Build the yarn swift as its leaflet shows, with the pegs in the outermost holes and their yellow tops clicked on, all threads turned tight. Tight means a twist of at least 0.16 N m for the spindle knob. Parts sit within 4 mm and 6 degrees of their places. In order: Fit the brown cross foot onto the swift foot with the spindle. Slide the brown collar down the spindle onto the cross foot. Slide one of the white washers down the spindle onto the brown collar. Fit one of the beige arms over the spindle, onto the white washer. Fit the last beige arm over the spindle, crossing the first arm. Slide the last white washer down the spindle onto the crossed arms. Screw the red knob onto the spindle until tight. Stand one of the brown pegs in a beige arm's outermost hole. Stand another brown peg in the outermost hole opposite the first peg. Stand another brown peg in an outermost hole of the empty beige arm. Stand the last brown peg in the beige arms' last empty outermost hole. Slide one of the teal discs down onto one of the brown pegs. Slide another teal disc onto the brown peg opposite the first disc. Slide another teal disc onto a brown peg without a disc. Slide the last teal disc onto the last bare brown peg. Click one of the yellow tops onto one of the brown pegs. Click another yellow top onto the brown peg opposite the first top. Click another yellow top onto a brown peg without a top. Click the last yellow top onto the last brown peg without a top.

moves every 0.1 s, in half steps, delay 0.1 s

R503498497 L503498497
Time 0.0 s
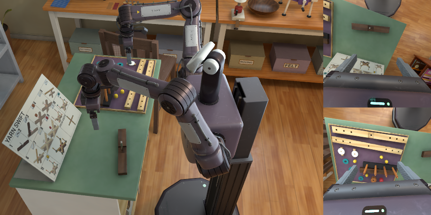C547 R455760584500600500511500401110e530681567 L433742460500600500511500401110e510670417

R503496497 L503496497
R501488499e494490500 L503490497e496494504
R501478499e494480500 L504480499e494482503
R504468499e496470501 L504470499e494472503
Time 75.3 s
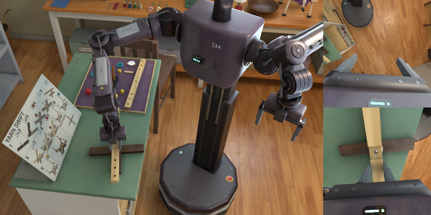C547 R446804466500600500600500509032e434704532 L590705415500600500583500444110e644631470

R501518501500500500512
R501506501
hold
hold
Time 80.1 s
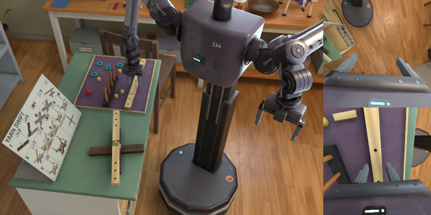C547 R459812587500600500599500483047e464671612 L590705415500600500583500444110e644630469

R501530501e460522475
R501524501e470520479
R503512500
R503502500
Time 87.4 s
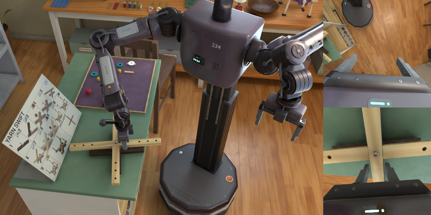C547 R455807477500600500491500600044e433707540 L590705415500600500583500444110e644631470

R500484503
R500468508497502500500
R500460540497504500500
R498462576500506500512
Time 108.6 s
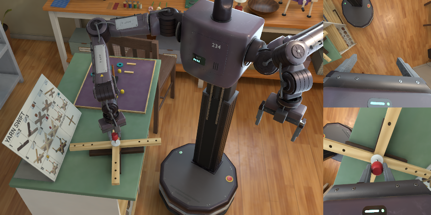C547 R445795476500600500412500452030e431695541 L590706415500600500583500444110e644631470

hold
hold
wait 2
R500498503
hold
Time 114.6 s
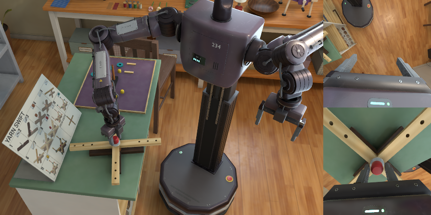C547 R445800476500600500539500592040e432703542 L590705415500600500583500444110e644631470

R501498501500392500500
R501498501499392501500
R501500501499392499500
R500500503500392500500e498482490
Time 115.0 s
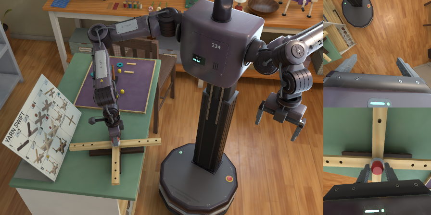C547 R445800476500600500467500595040e431701542 L590705415500600500583500444110e644631470

R500498503500392500500
R501498501500392500500
R501498501500392500500
R501498501499392499500
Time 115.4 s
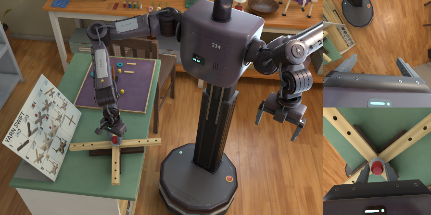C547 R445800476500600500405500530040e431697540 L590705415500600500583500444110e644631470

R500498503499392499500e500482489
R500500503500392500500
R501498501500392500500
R501498501500392500500
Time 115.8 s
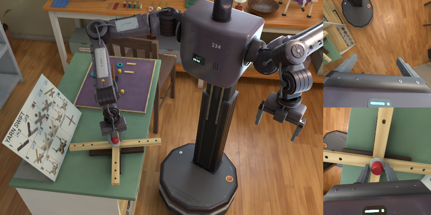C547 R445800476500600500414500449040e431693538 L590705415500600500583500444110e644631470

R501498501500390500500
R503500503500398500500e503480483
R501500501499438499500
hold
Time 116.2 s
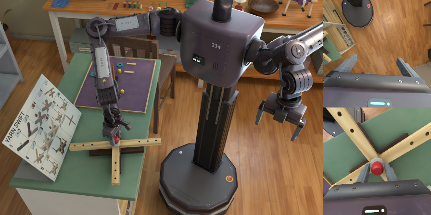C547 R445800476500600500468500405040e431690536 L590705415500600500583500444110e644630470

R500498503500498500500
R500498503500500500460
hold
hold
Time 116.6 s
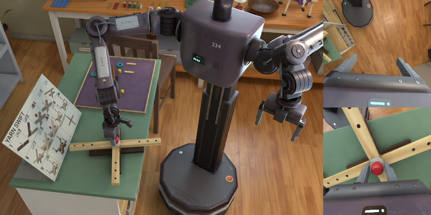C547 R445800476500600500477500403040e431689536 L590705415500600500583500444110e645630469

hold
hold
hold
R501498501500508500500
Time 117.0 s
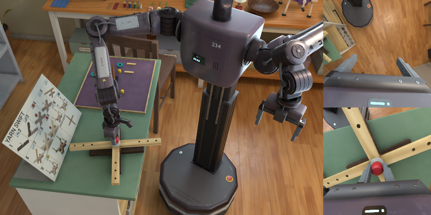C547 R445800476500600500477500403031e431689536 L590705415500600500583500444110e645630470

R501500501500544500500
R501500501500584500500
R501500501500602500500
R503502503500606500500
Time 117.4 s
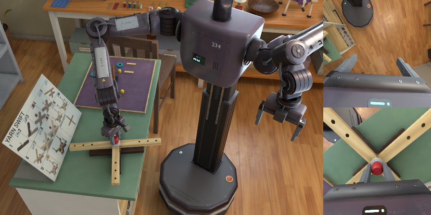C547 R445800476500600500430500429031e431692538 L590705415500600500583500444110e645630470

R503502503500606500500
R503502503500604500500
R501504504500606500500e501514499
R503504503501606499500
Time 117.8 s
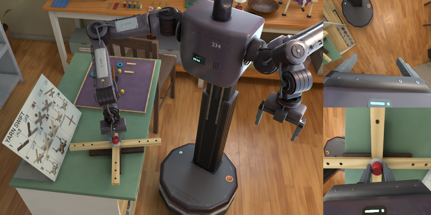C547 R445800476500600500400500502031e431696540 L590706415500600500583500444110e644630470

R503504503501604499500
R503506503500606500500
R503506503500606500500
R503506503501606499500
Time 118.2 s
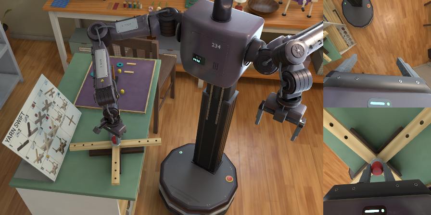C547 R445800476499600500425500567031e431699541 L590705415500600500583500444110e644631470

R503506503501604499500e503516500
R503506503500604500500
R504506501500606500500
R504508501500606500500e503514500
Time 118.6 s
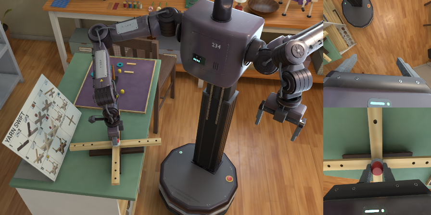C547 R444800476499600500507500600031e432703543 L590705415500600500583500444110e644631470

R504508501500604500500e503512497
R504508501500604500500e503514500
R504508501499606499500e504516501
R504508501499606499500
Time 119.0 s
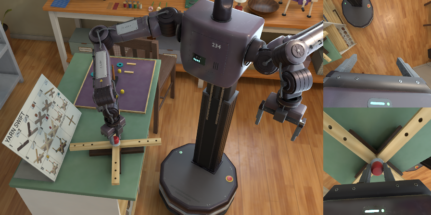C547 R444800476499600500570501571031e432704543 L590705415500600500583500444110e644631470

R503508500500604500500
R503508500500604500500
R503508500499606499500
R503508500499606499500
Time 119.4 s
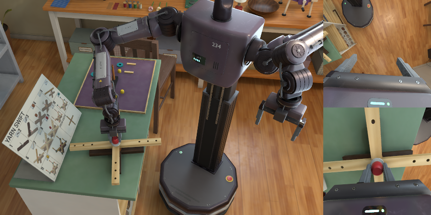C547 R445800476500600500600500498031e433707544 L590705415500600500583500444110e644630469

R503508500500604500500e503510497
R503508500500606500500
R503508500499606499500
R503508500500598500500
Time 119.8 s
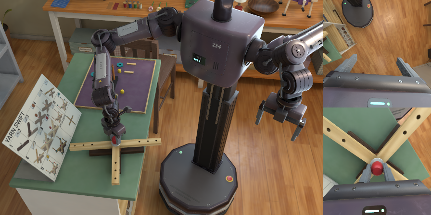C547 R445800476500600500560500420031e434711545 L590705415500600500583500444110e644630470

R501508501500560500500
hold
hold
hold
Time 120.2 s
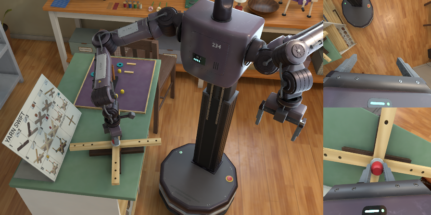C547 R445800476500600501536501407031e434712545 L590705415500600500583500444110e644630470

R501506501500500500510
hold
hold
hold
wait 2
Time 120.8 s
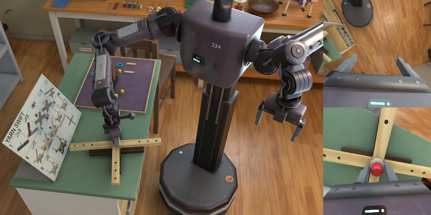C547 R445801476500600501536501407041e434712545 L590705415500600500583500444110e644631470

R501498501499474501500
R501498501499430501500
R501498501500402500500e496484493
R501498501500392500500
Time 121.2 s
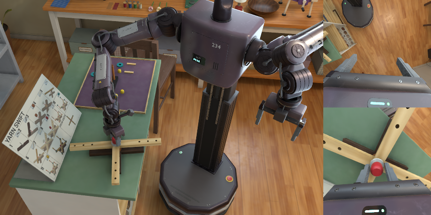C547 R445801476500600500573500432041e434710545 L590705415500600500583500444110e644630470

R500496500500392500500
R500498503500392500500
R500498503500392500500
R500498503500392500500e496482490
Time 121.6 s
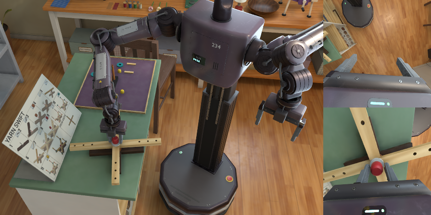C547 R445801476500600500600500509041e433708544 L590705415500600500583500444110e644630470

R501496501500392500500
R501496501500392500500
R501498501500390500500
R501498501500390500500
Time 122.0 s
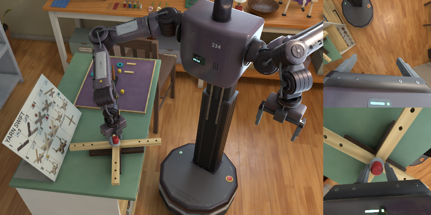C547 R445801476500600500560500580041e432704543 L590705415500600500583500444110e644631470

R501498501500392500500
R501498501500392500500e497482492
R501498501500392500500
R501498501500392500500
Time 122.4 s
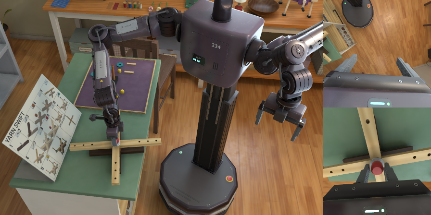C547 R445800476500600500491500600041e432702542 L590705415500600500583500444110e644631470

R501498501500392500500
R500498503499392499500
R500500503499392499500
R499498501499392501500e498480490
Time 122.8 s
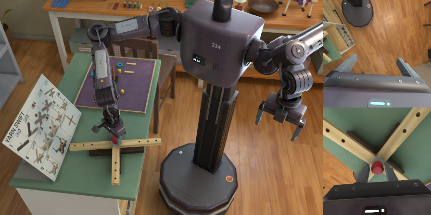C547 R445800476500600500420500560041e431699541 L590705415500600500583500444110e644631470

R501498501500392500500
R501498501500392500500
R500500503500392500500
R501498501500392500500
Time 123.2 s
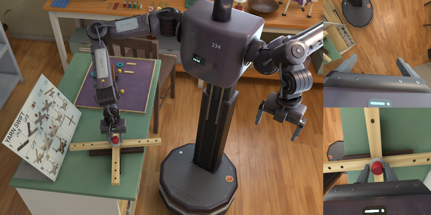C547 R445800476500600500402500482041e431696539 L590705415500600500583500444110e644631470

R501498501500392500500
R501500501500390500500e501480484
R501500501499390499500
R500498503500392500500
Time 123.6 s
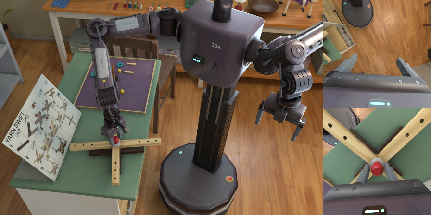C547 R445800476500600500457500410041e431691537 L590706415500600500583500444110e644631470

R500498503500418500500
R501498501500462500500
R501498501500490500500
hold
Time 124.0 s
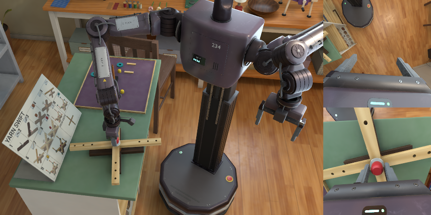C547 R445800476500600500494500400041e431689536 L590705415500600500583500444110e644631470

R500500503500500500460
hold
hold
R501498501
hold
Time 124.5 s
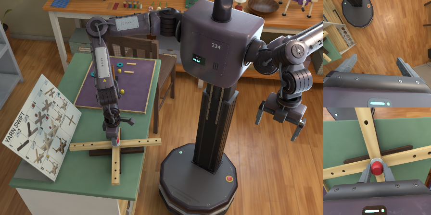C547 R445800476500600500494500400030e431690536 L590705415500600500583500444110e644631470

hold
R501498501500526500500
R501500501500570500500
R501500501500600500500
R501500501500608500500e500516506
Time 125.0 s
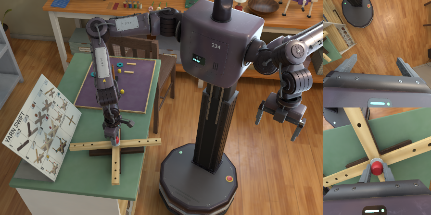C547 R445800476500600500460500408030e431692537 L590705415500600500583500444110e644631470

R501502501500608500500
R503502503500608500500
R503502503500608500500
R503504503500608500500e501516501
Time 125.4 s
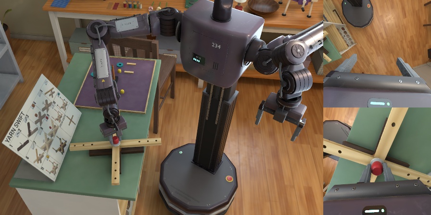C547 R445800476500600500405500468030e431696539 L590705415500600500583500444110e644630470

R503504503500608500500
R503504503500608500500
R503506503500610500500
R503506503500610500500
